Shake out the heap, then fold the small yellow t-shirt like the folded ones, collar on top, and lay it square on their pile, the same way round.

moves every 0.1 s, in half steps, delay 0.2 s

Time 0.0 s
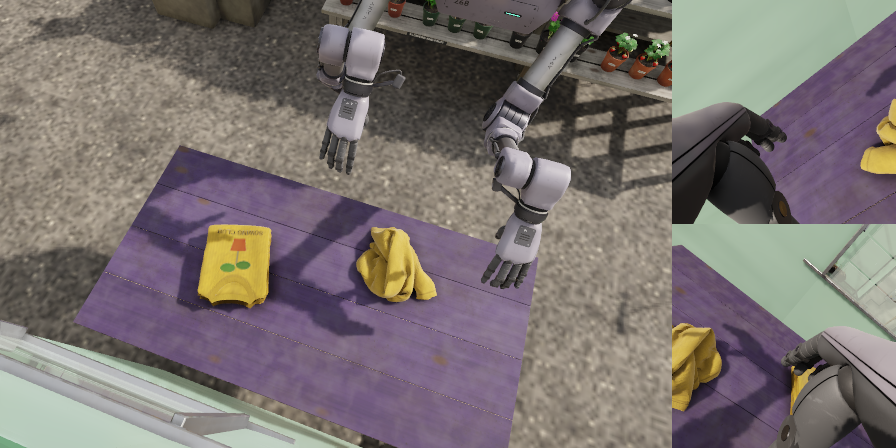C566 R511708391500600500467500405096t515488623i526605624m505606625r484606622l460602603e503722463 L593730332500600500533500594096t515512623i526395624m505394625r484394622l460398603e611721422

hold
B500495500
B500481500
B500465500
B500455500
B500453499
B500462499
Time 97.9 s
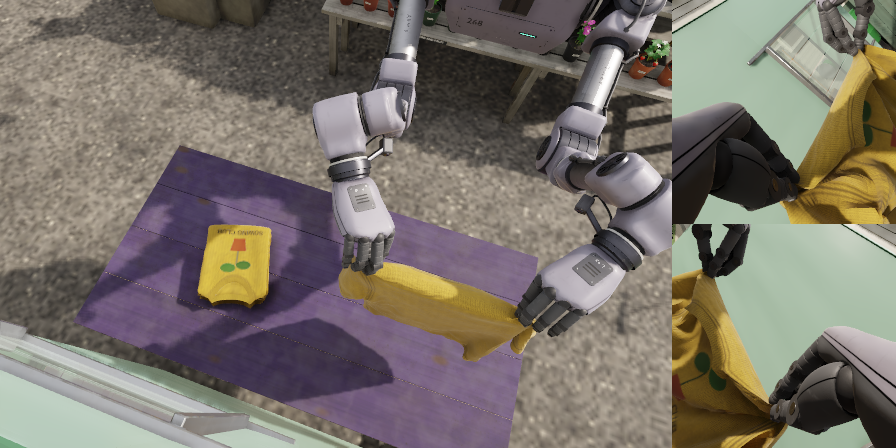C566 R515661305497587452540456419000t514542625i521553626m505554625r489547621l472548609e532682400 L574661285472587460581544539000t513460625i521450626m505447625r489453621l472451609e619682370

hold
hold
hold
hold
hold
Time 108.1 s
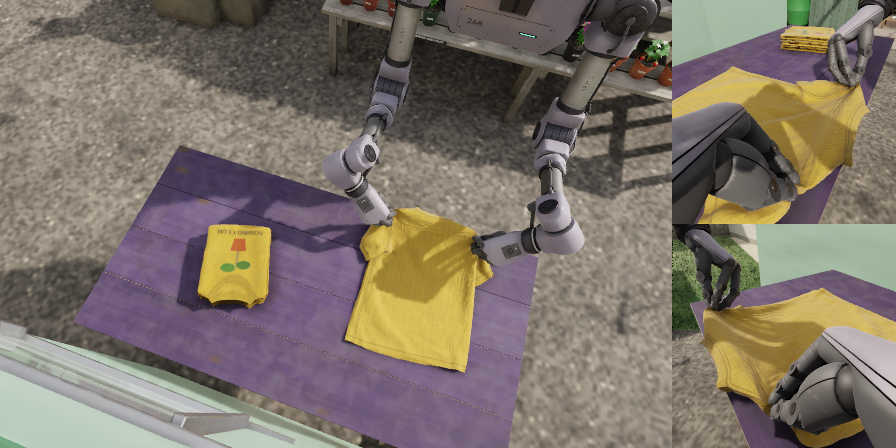C566 R541767379549584524536506407000t514543625i521553626m505554625r489547621l472548609e541736461 L599767358477583550586493551000t512460625i521450625m505447625r489453621l472451609e650736423

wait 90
R499510497 L500508500
R499520497499500502500 L499518497497500501500
R498526495 L498528495496500500500
R498528495497500503500 L499530493496500500500
R497532492495500502500 L499532493496500500500
R498532495 L499532493
R498528495497500503500 L500528496496500498500
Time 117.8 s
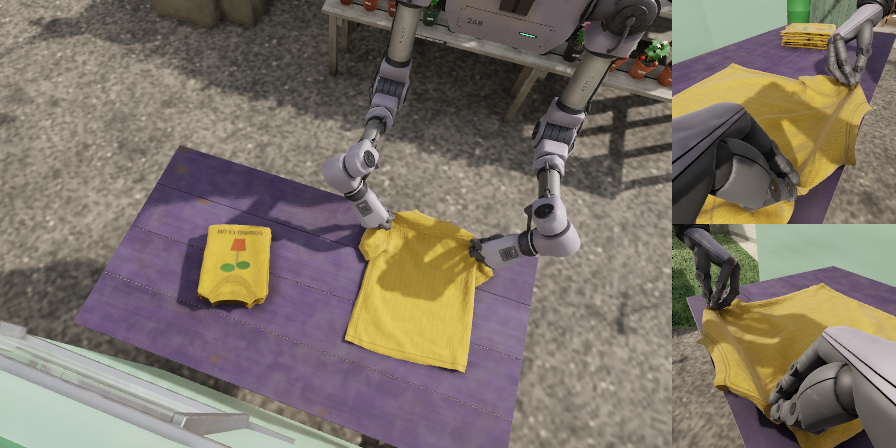C566 R540772378548585523536505407000t514543625i521553626m505554625r489547621l472548609e541736461 L599773357476584548586495551000t512460625i521450625m505447625r489453621l472451609e650736423

R497524497 L500522496496500498500
R499514497 L499512497
hold
hold
L500500500
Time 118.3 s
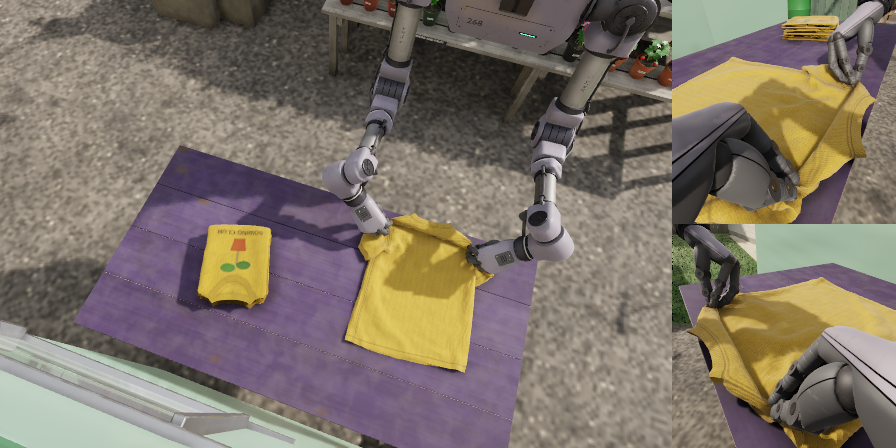C566 R540778377547586522536504407000t514543625i521553626m505554625r489547621l472548609e541736460 L599778356477586546586496551000t512460625i521450625m505447625r489453621l472451609e649736423

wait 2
Rt504524489i499486494m500494497r500502501l500502500 Lt506473488i499514494m500506497r500498501l500499501
Rt503508496i500498498m500503499r499509501l498508501 Lt504489495i500501499m500496499r499491501l498490502
Rt502487499i501514500m500513500r498519501l495523501 Lt503510499i501484501m500485500r498481501l496482501
Rt501478500i502518500m500513500r498521501l495525500 Lt503519500i502479501m500486500r498479500l496481500
Rt501475500i502519499m500515500r499514500l497515499 Lt503522500i502480500m500484501r498483500
Rt500486500i501510499m500509500r499512499l499505499 Lt501513500i501488499m500491500r499485499l499494499
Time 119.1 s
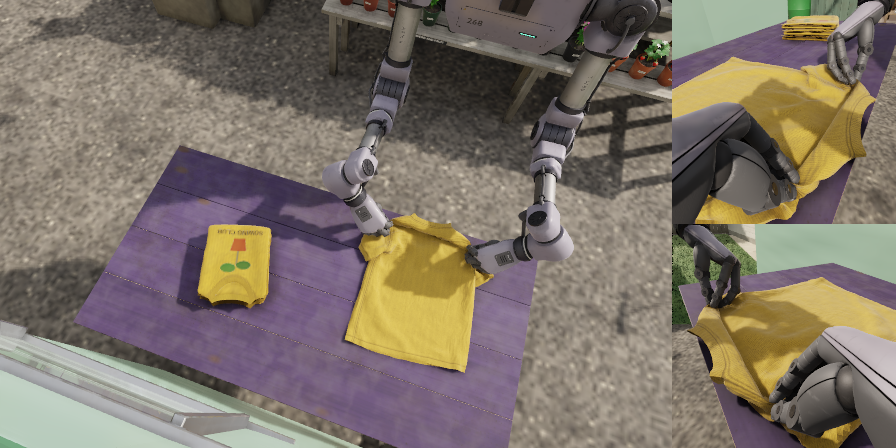C566 R540778377547586522536504407000t514542623i521556626m505558625r489555622l470558610e541736460 L599778356477586546586496551000t512460624i521447626m505442625r489445622l470442611e649736423

Rt500496500m500505500r499510499l500501499 Li500496499m500495500r499488499l499495499
Rr499509499l500501500 Lm500499500
Ri500499501
hold
Rr500501500 Lr500500501
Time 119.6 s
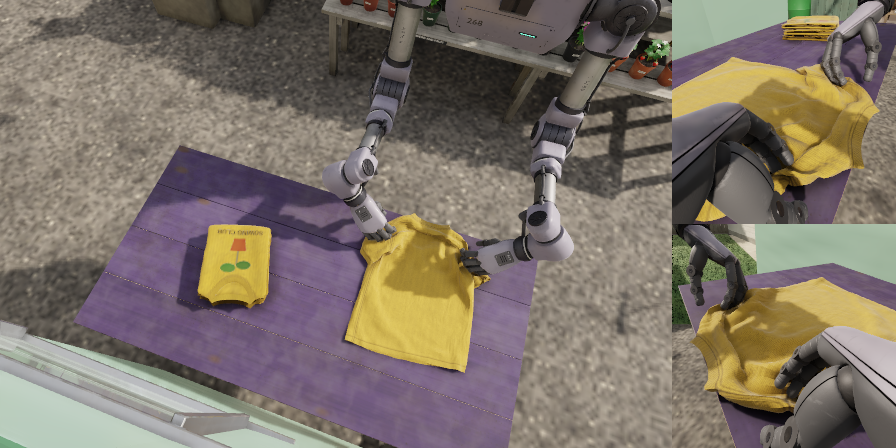C566 R540778377547586522536504407037t515520624i523573625m505573625r487575621l466573609e541736461 L599778356477586546586496551037t515480624i523427625m505427625r487423620l467427609e649736423

Lr500501501
Rr500499501 Lr500502501
Rr500498501 Lr500502501
Rr500498501 Lr500503501
Rr500498501
R500494500r500498500 L502496501r500503500
R499482502r500498500 L502484501
R497472501 L504472500r500502500
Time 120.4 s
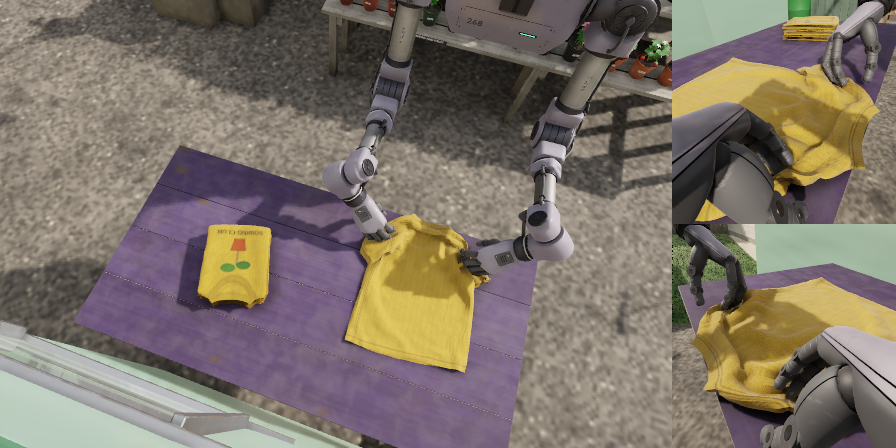C566 R540778376547586521536504407037t515521624i523572626m505573625r487575622l466574610e541736461 L599778356477586546586496551037t515480624i523427625m505427625r487426622l466426609e649736423

R495464502 L505464498
R491460501 L508460497r500500499
R490460504499500502500 L510460496498500499500r500499500
R485462505498498506500 L513462495494502498500
R482462506493496510500 L516462494491504496500
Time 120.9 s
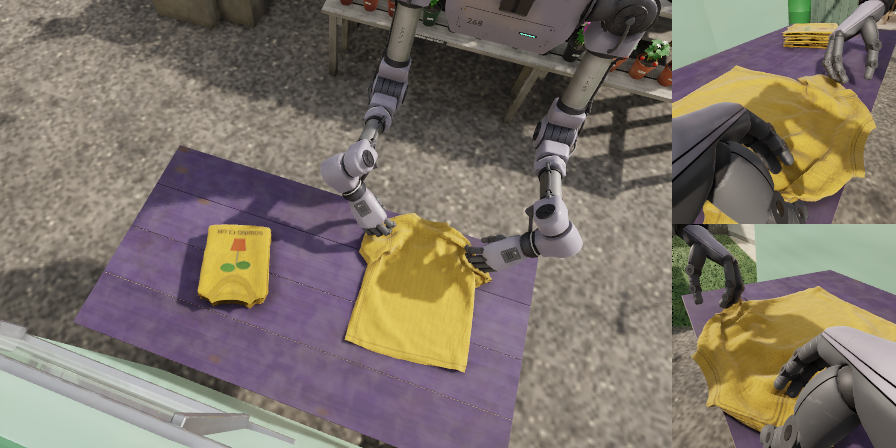C566 R538770377547586521535504407037t515521624i523572626m505573625r487573622l466574610e540736461 L600770355477586546586496551037t515480624i523427625m505427625r487428621l466426609e651736422

R479460504493496512500 L519460491487504495500
R474460504492496514500 L523458486485504494500
R469462502492496514500 L527460483485504494500
R462462502492496514500 L531462478485504494500
R458464502493496512500 L534466475486504496500
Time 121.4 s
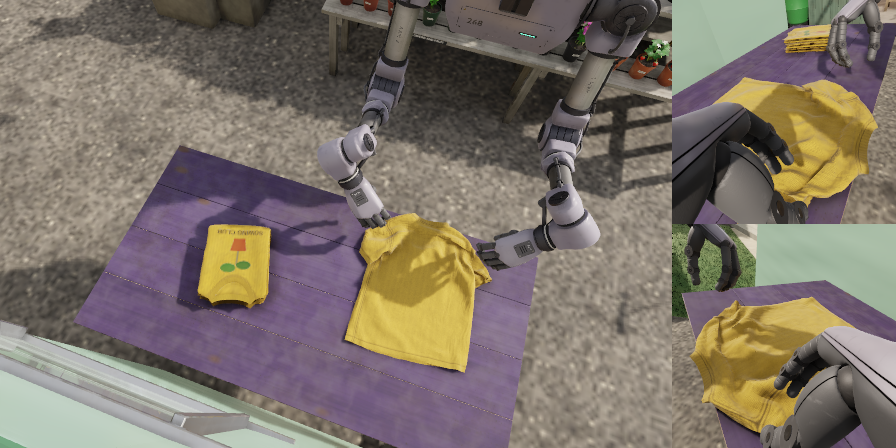C566 R532760378537591517538502407037t515521624i523572626m505573625r487573622l466574610e538736461 L605760353482591537587497549037t515480624i523427625m505427625r487427622l466426609e654736421

R455468503493496512500 L539468475487504495500
R454472502495496513500 L539472473487504495500
R452474501495496513500 L540476471487504495500
R452478501493496512500 L538478471487504495500
R454484502493496510500 L538482471489504495500
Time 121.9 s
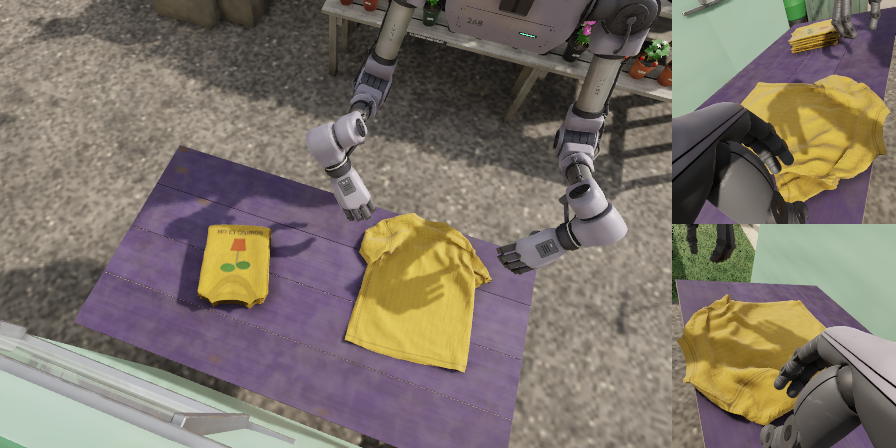C566 R520751378525596512541501409037t515521624i523572626m505573625r487573622l466574610e528734462 L615751346488596526589499546037t515480624i523427625m505427625r487427622l466426609e662734416

R454486502494498508500 L535486474489502495500
R459488500494498508500 L534490475491502496500
R470492500497498507500 L525494482494502498500
R487498501
L503498497498500499500
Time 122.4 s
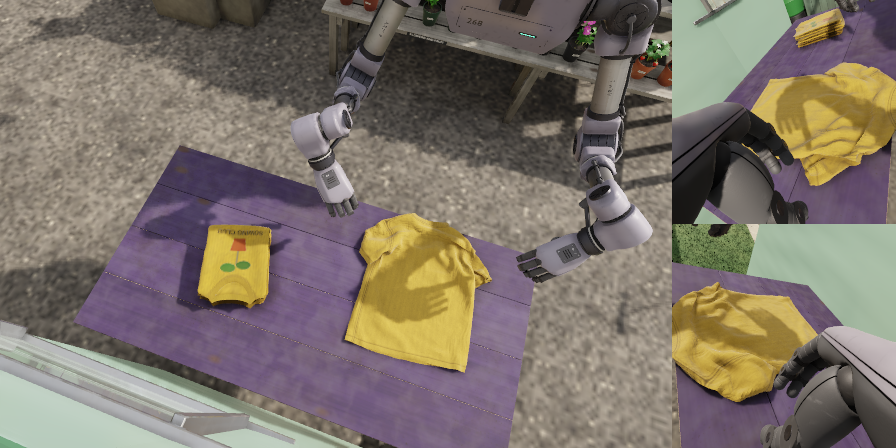C566 R508747379516598508543500410037t515521624i523572626m505573625r487573622l466574610e517731464 L625747338492598516590500544037t515480624i523427625m505427625r487427622l466426609e672730411

hold
hold
hold
R506500492498494499500 L494502500499506502500
R511502485497490501500 L488502497497512501500
R513504479495486502500 L483502493496516500500
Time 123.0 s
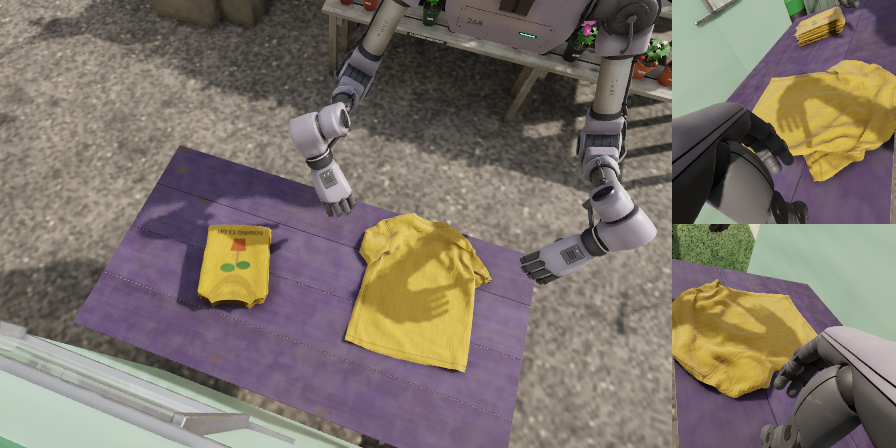C566 R507747379516598508544500410037t515521624i523572626m505573625r487573622l466574610e515731464 L626747337493599515590500543037t515480624i523427625m505427625r487427622l466426609e674729410

R514506478495484502500 L482506492495518502500
R514510478495480502500 L481510494495522502500
R516514477494480504500 L481514494493524501500
R519520475494478504500 L479518493493524501500
R518524477494478504500 L481522494493524501500
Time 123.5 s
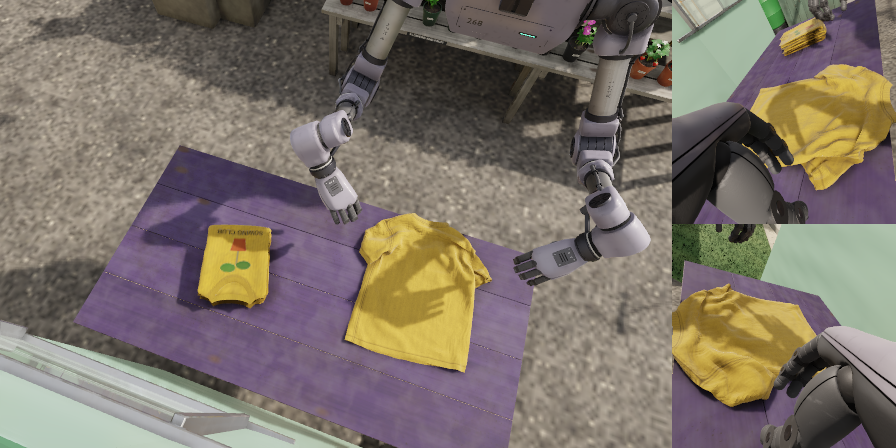C566 R510749374513599506555498417037t515521624i523572626m505573625r487573622l466574610e519731458 L622749336493599513595503530037t515480624i523427625m505427625r487427622l466426609e668729407

R517528479492476503500 L481528494493526501500
R517532481492476503500 L481532494493528501500
R517538481492474503500 L480536496492528503500
R516540483492476503500 L484538497492528503500
R516542487492476503500 L485540500493528501500
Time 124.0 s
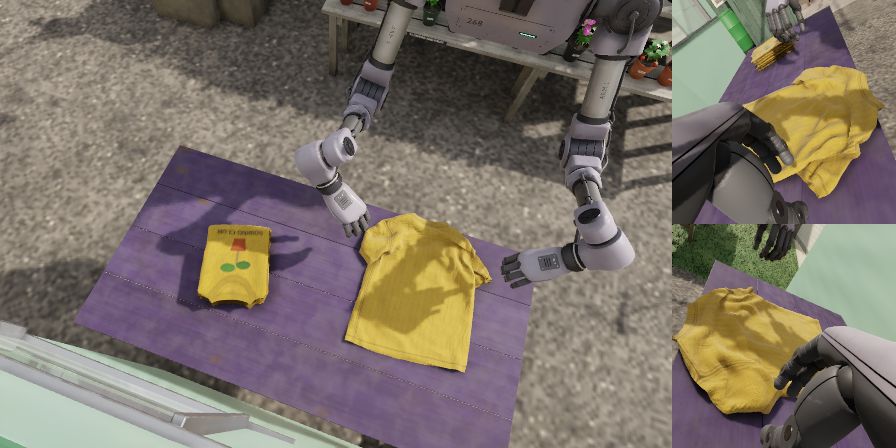C566 R515756368509600502572495430037t515521624i523572626m505573625r487573622l466574610e525730451 L616755334494600508600505506037t515480624i523427625m505427625r487427622l466426609e660729404

R515542491494478504500 L485540500493526501500
R514540493495480502500 L485542500493524501500
R513540495495482502500 L489542500493522501500
R510546496 L490546502
R508548497 L493550501
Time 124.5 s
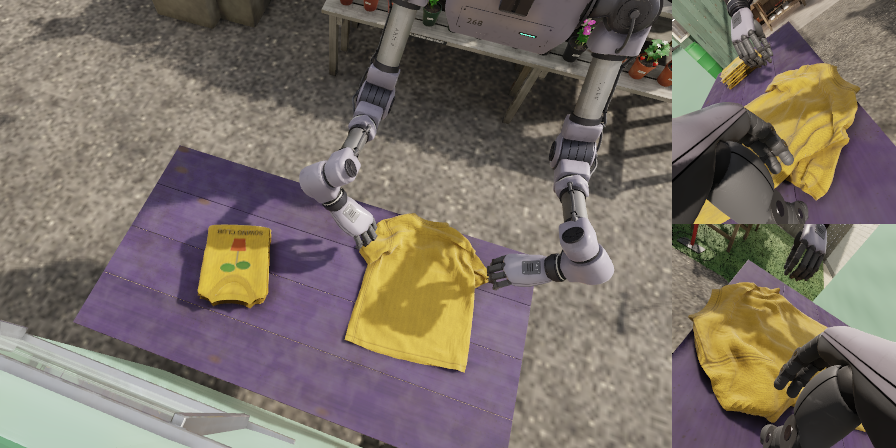C566 R519766364507600498585493447037t515521624i523572626m505573625r487573622l466574610e529730446 L612766334494600503598507482037t515480624i523427625m505427625r487427622l466426609e654729402

R507546499 L493552501500500500500
R507542499500500500500 L493546501
R503526499 L496528500
hold
hold
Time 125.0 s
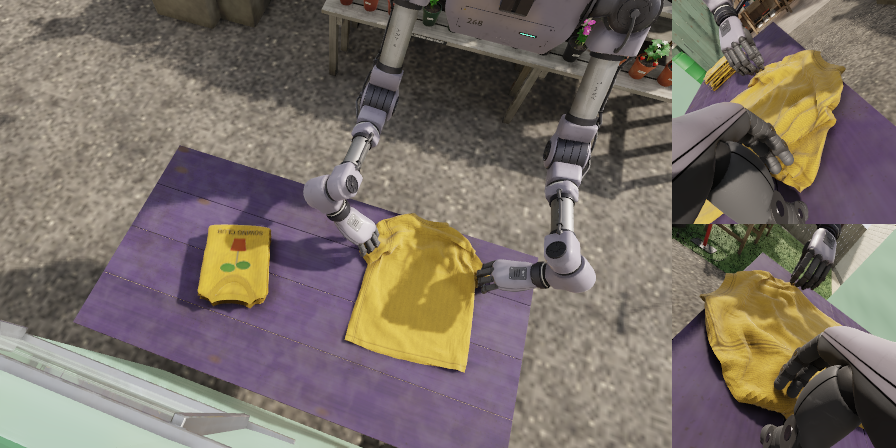C566 R521778363506600497587493451037t515521624i523572626m505573625r487573622l466574610e532730445 L610778334493600502597507476037t515480624i523427625m505427625r487427622l466426609e650728402

hold
R500500500 L500502500
R500504500 L500504500
R500506500 L500504500
R500506500 L500504500
R500504500 L500506500
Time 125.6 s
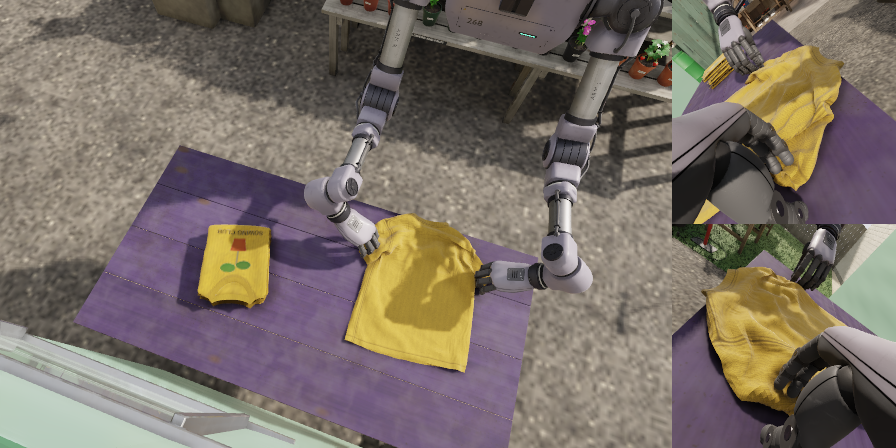C566 R521780363506600497587493451037t515521624i523572626m505573625r487573622l466574610e532730445 L610780334493600502597507476037t515480624i523427625m505427625r487427622l466426609e650728402

R500504500 L500506500
R500506500 L500506500
R502506501 L500504500
R502506501 L499506502t499499500
hold
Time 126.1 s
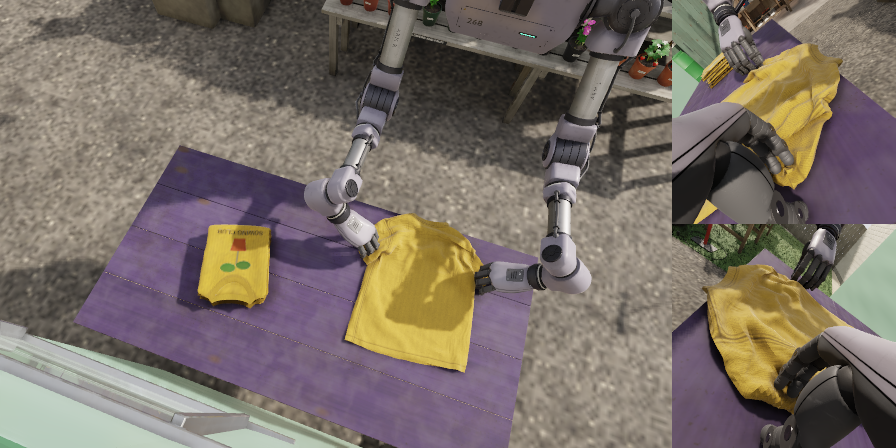C566 R521781363506600497587493451037t515521624i523572626m505573625r487573622l466574610e532730445 L610781334493600502597507476037t516479624i523427625m505427625r487427622l466426609e649728402

R500504500i500501499
Rm500500501
hold
Rt499501500 Lt498499500
hold
Rt499503500i500498501m500496500r500496500l501497500 L499504502t499497500i500503500m500504500r500504500l501504500
Rt500504500i500497501m500495500r500495500l501496500 Lt499496500i500505500m500505500r500506500l501505500
Rt500505500i500496500m500495500r500495500l501496500 Lt500495500m500505500l501505500
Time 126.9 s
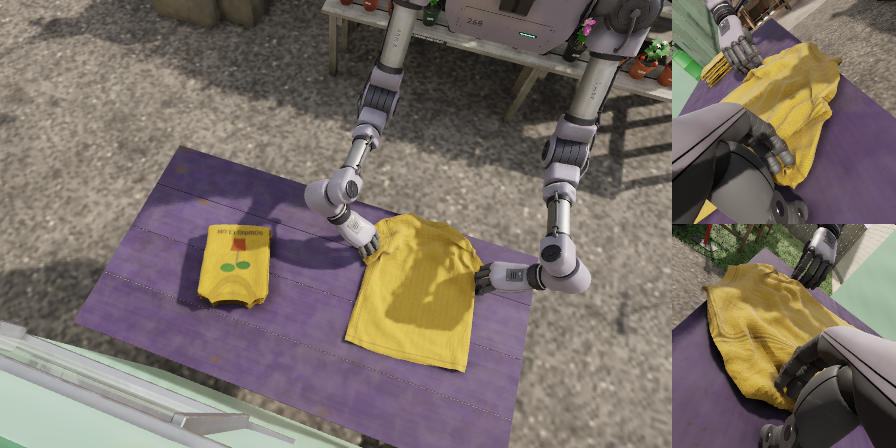C566 R521781363506600497587493451036t515521624i523572625m505572625r487573622l466574610e532729444 L610781334494600501597506476037t515479624i523428625m505427625r487427622l466426609e649728402

Rt500504500i499495500m500495500r500495500l501496500 Li500505500m500505500r501506500l501505500
Rt500504500i499495500m500495500r500495500l501495500 Lt500495500i500505500m500505500r501506500l501505500
Rt500504500i500495500m500495500r500495500l501495500 Li500505500m500505500r501506500l501504500
Rt500504500i499494500m500495500r500495500l501494500 Lt500495500i500505500m500505500r501506500l501504500
Rt500504500i499494500m500495500r500495500l501494500 Lt500494500i500505500m500505500r501506500l501504500
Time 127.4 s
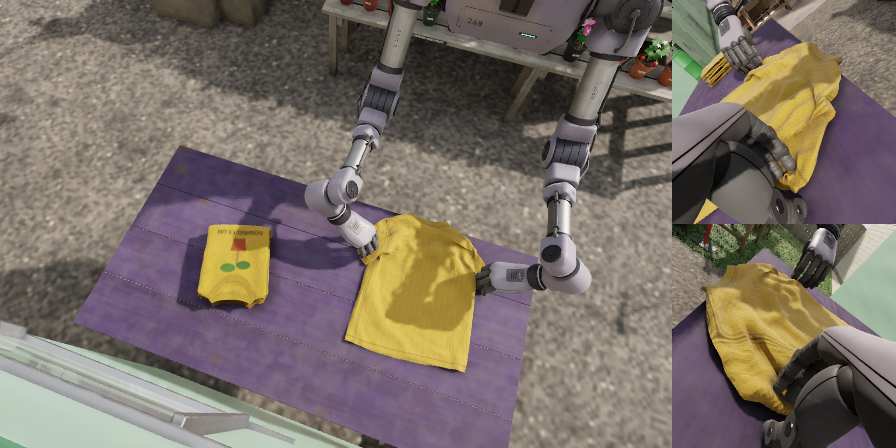C566 R522781363506600496587493451026t515526624i522567626m505566625r488565622l468567610e532729444 L610781334494600501597506476027t515477625i522434625m505435625r488435622l468434609e649728402

Rt500504500i499494500m500495500r500495500l501494500 Lt500494500i500505500m500505500r501506500l501504500
Rt500504500i499494500m500495500r500495500l501494500 Lt500493500i500505500m500505500r501506500l501504500
Rt500504500i499493499m500495500r500495500l501494500 Lt500493500i499505500m500505500r501506499l501504500
Rt500504500i499493499m500495500r500494500l501494500 Lt500493500i499506500m500506500r501506499l501504500
Rt500505500i499493499m500495500r501494500l501494499 Lt500492500i499506500m500506500r501506500l501504500
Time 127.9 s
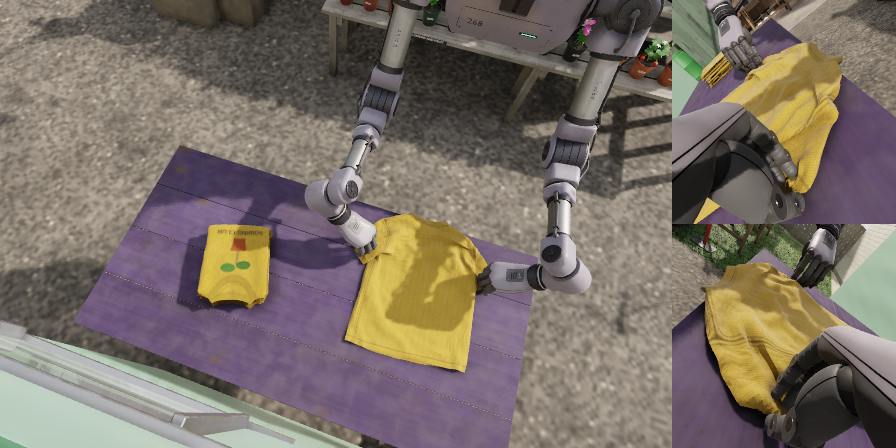C566 R522781363507600496587492451011t515532624i521559626m505557625r488557622l470557610e532729444 L610781334494600501597507476012t515470625i521443626m505443626r489446622l469441609e649728402

R498506504t500505500m500495500r501494500l501494499 Lt500492499i499506499m500506499l501504500
Rt500505500i500495500m500495500r501494500 Lt500491499i499507499m500506500r500503500l501505500
Rt500505500i500495499m500495500 Lt500490499l501505500
R498506506t500506500i500495499m500496500 Lt500493499i500504499m500502499l501505500
Rt500506500 Lt501484495i499508497m500505497
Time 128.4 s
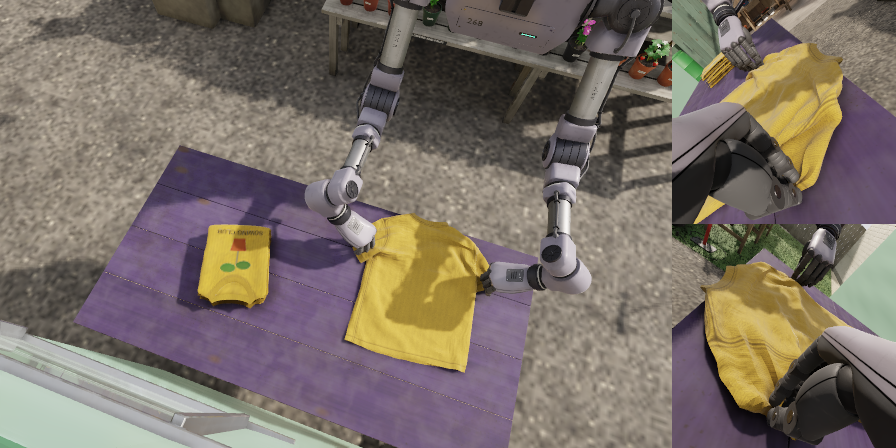C566 R522781363506600496587493451000t515538625i521552626m505550625r489549622l471549609e532729444 L610781334493600501597507476001t515465626i521448626m505450626r489452622l471446609e649728402

Rt500507499 Lt502473490i499513495m500508496
Rt500508498 Lt504467486i499517493m500510496
Rt501516493i499491496m500496498 Lm500507497
Rt503525489i499486494m500493497 Lt505471487
Rt504527487i499484493m500493496
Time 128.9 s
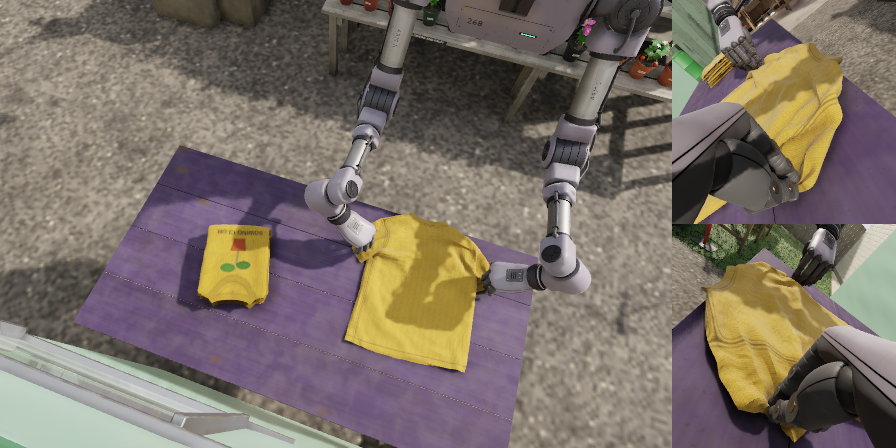C566 R521781363506600496587493451000t515542625i521550626m505547625r489547622l472549609e532730445 L610781334493600502597507476000t514460625i521449626m505455625r489453622l472451609e649728402

L499504502
Rt504525488m500493496
L499506502
hold
hold
L501504503
hold
hold
hold
L499506502
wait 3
R500496504 L504496502
R500488506 L507488503
R500480506 L511480500
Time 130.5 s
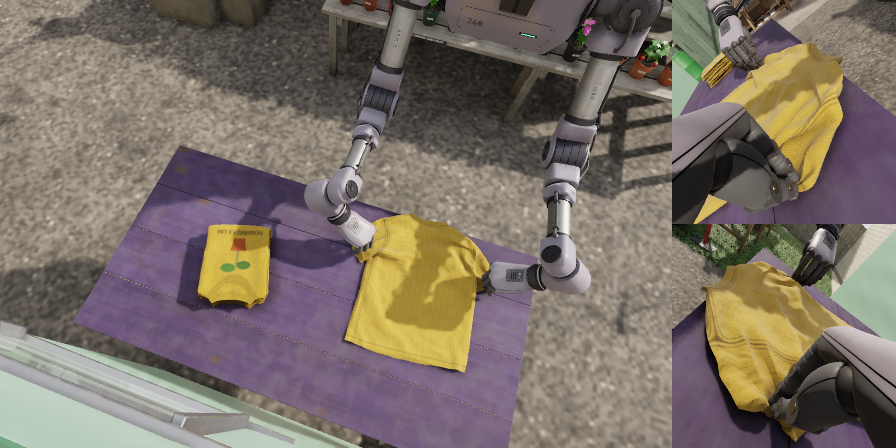C566 R521781363506600496587493451000t514545624i521551626m505546625r489547622l472549609e532729445 L610781334493600502597507476000t514460625i521449626m505455625r489453622l472451609e649728402

R500476504 L513476499
R499476502 L512474498
R498480504 L509478499
R498488504 L504488500
hold
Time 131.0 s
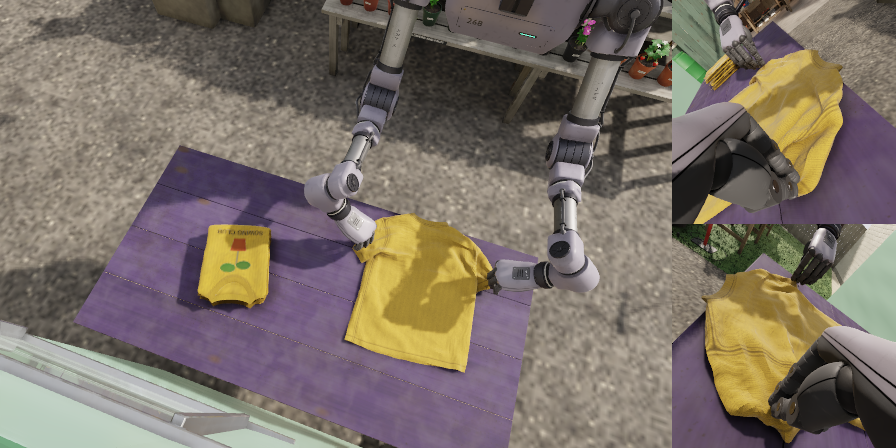C566 R521776364506600496587493451000t514545624i521551626m505546625r489547622l472549609e532730446 L612776334493600501597507476000t514458625i521450626m505454625r489453622l472451609e652729402

Rt501498500i500499499m500504500r500504500l499503500
hold
Rt501502500i500497499m500502500
Rt502519493i499488495m500497498
Rt501512496i499491497m500498499
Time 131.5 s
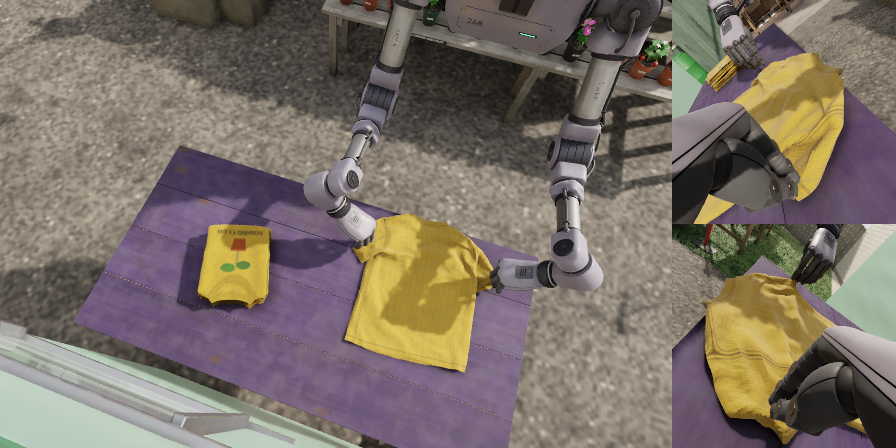C566 R521775365506600497587493451000t515543624i521553626m505549625r489549622l471551609e532730446 L613775334493600502597507476000t514458625i521450626m505454625r489453622l472451609e653728402

Rt500501499i500497499m500501500 L504500500
Rt500498500i500498499 L507500499
R500500500t500500499i500497499 L512500498
Rt500502499i500496499 L512500497
R497500501t500503499 L512500497
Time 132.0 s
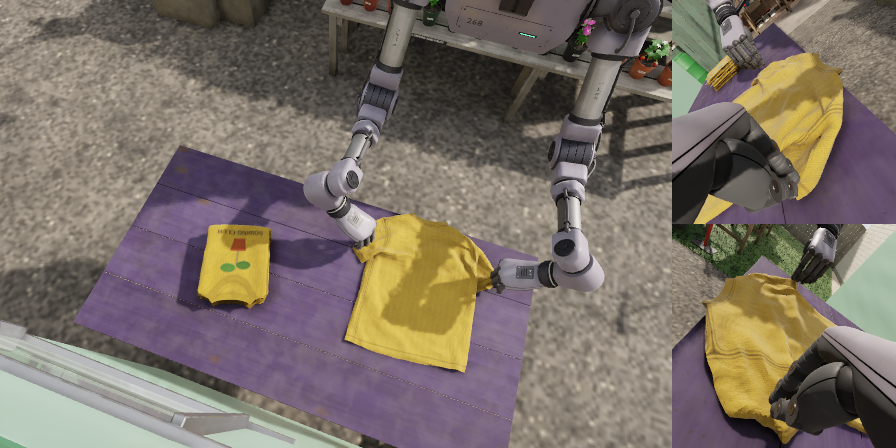C566 R521775365506600497587493451000t515544624i521553626m505550625r489550622l471552609e532730446 L614775334493600502597507476000t514458625i521450626m505454625r489453622l472451609e653728402

Rt500503499 L510500496
R497500501 L512500497
R499500502 L512500497
R499500502t500502499i500497499 L512500498t501500500i500499500m500497500r500496500l499498500
R499500502 L510500498i500498500l499497500
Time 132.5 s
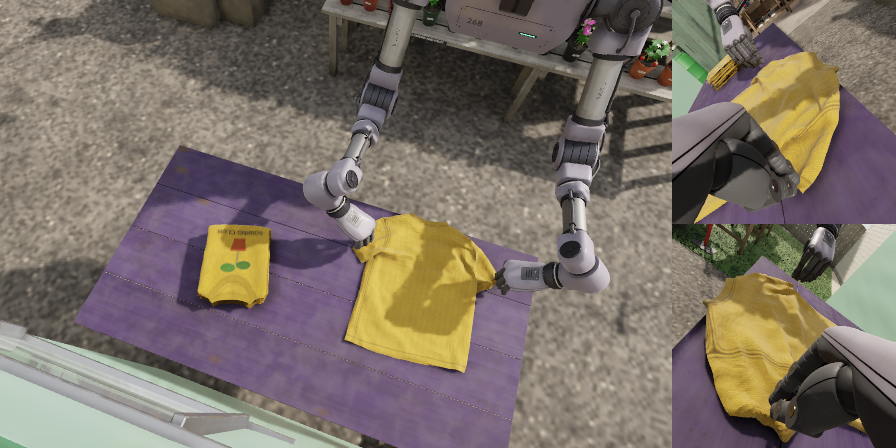C566 R521775365506600497587493451000t515544624i521553626m505550625r489550622l471552609e531730446 L617775333493600502597507476000t514457624i521451625m505453626r489453622l472451609e656728401

L512500498t501500500
R499500502 L512500497t502487495i499507497m500502498
R499498502 L512500497t502486495l500499500
L512500497t501492497i500505498m500501499
R497500501 L512500498t501498499i500503499m500499500
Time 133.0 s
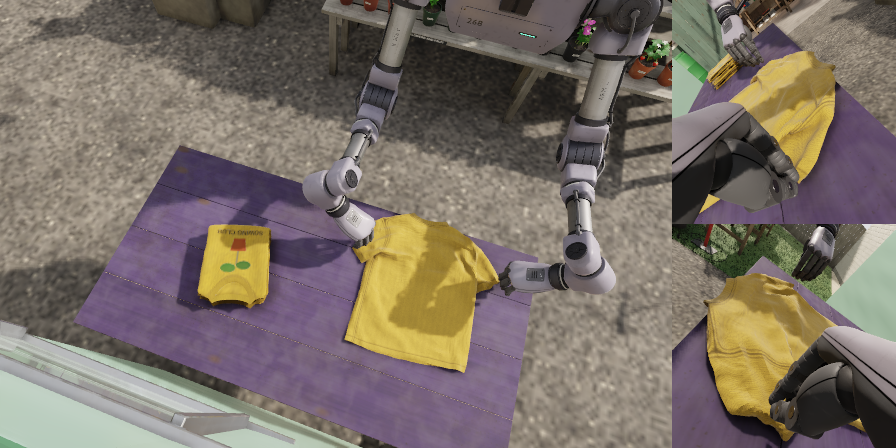C566 R520775365506600497587493451000t515543624i521553626m505550625r489550622l471552609e531730447 L620775332493600502597507476000t514456624i521448626m505450625r489449622l471448609e659727401

L512500498i500503499
R497500501 L512498498m500501500
L510498496i500503499m500501500
L512500497
R499500502t499502499i500498499 L512500497
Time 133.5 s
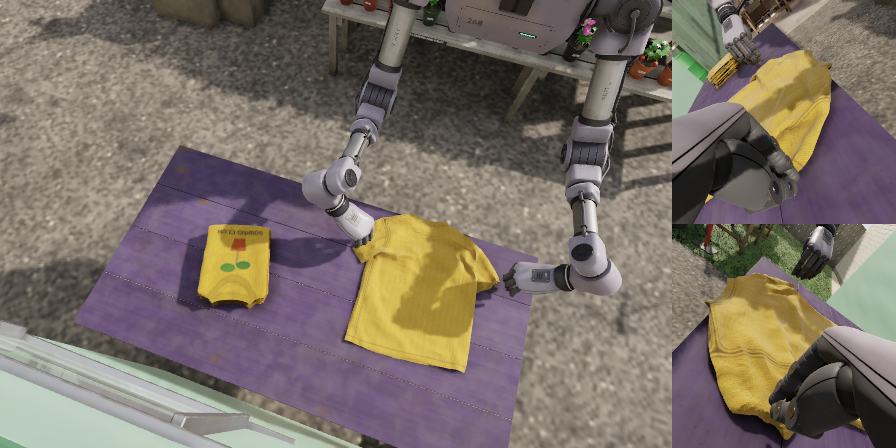C566 R520774365506600497587493451000t515543624i521553626m505550625r489550622l471552609e531730447 L623774331493600502597507476000t514457624i521448626m505449625r489449622l471448609e661727400

R499500502 L512500498i500502499
R499500502 L510500498
R497498501 L510500496
L512500497
Rm500501501 L512498497
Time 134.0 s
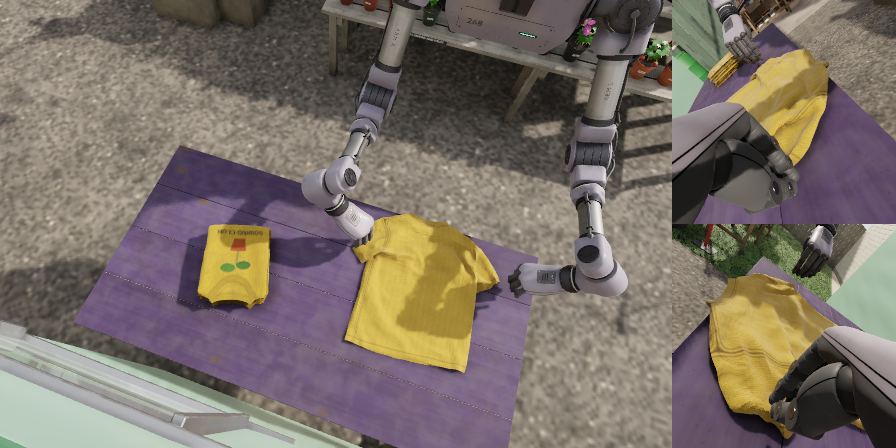C566 R520774366506600497587493451000t515543623i521553626m505550625r489550622l471552609e530730447 L626774330493600502597507476000t514457624i521448625m505450625r489449622l471448609e663726399

R499500502 L512500498
R497500501 L510500498
R497500501 L512500498
L512500497t500498499
R499500502 L512500497
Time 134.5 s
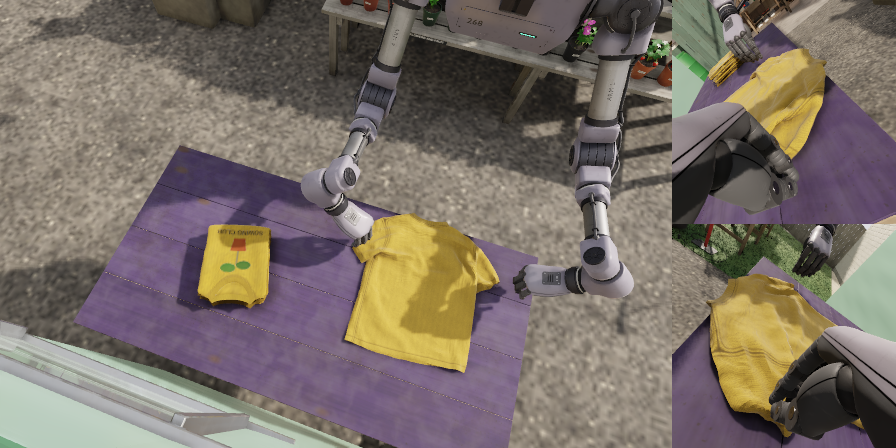C566 R519774366506600497587493451000t515543623i521553626m505550625r489550622l471552609e530730448 L629774330493600502597507476000t514457624i521448625m505450625r489449622l471448609e665726399

L510500498
Rt500501499 L507500499
L504500500t500497499
hold
Rt500502499
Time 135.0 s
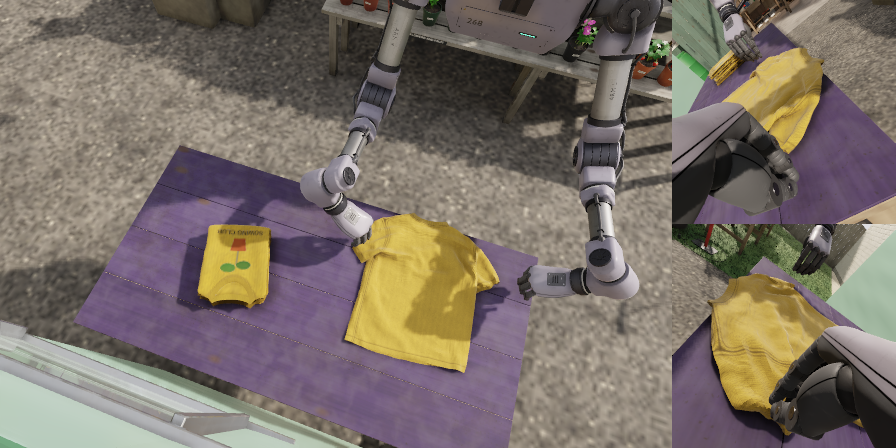C566 R519774366506600497587493451000t515543623i521553626m505550625r489550622l471552609e530730448 L632774329493600502597507476000t514458624i521448625m505450625r489449622l471448609e667725398

hold
R498500499t500501499i500499499m500502500r500502500l500501501 L496500500t500499499i500501500m500499500r500499500l500499500
Rt499492501i501507501m500509501r499509500l498508501 L486498503t500507500i501493501m500491501r499492501l499493501
R497500497499500497500t499481501i502516501m500520503r499513500l497515501 L476498505t500518501i501486501m500480503r498482501l497484501
R495500496t500478501i502520501m500521501r499516500l496517500 L471498507501500503500t500522500i502481500m500479500r498479500l496481500
R494502498499500497500i501515499m500514499l498511500 L467498506t500516500i502484500m500487499r499487499
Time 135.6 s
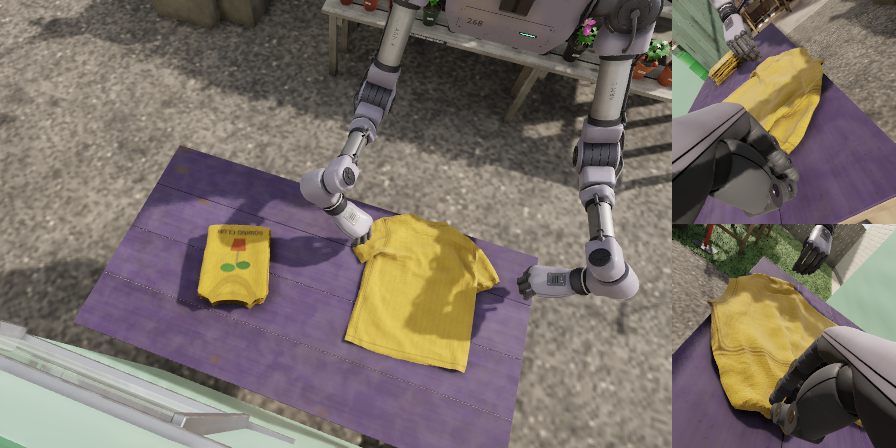C566 R519774366506600497587493451002t514539623i521556626m505555626r488556622l470556610e529730448 L630774329493600502597507476001t514461623i521445626m505445626r489445622l470444610e665726399

R497504497499500497500i501507499r499510500l498507499 L467498506m500494499r499494499
R499504497499500497500t500498500l499504499 L467498506
R499504497 L469498506501500503500i500500499m500499500l500499500
R499506497 L470498505t501500500
R499508497i500499500 L474500504
